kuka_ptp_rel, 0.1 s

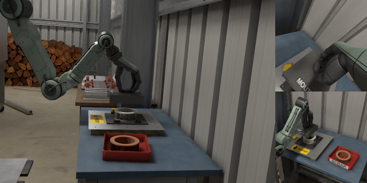R joints 15 21 121 18 -108 -19, 604 -61 149, 0 0 -100, 97 25 0, 41, tips 20 28 148, 27 88 150, 5 88 150, -16 82 145. Torso joints 665. Base. Camera 403 -1464 401, 18 97 -18, 98 -17 7

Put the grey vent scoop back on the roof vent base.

PTP_REL {A1 1.14, A2 -0.62, A3 -1.00, A4 0.67, A5 1.27, A6 -1.19}
GRIP(25.6)
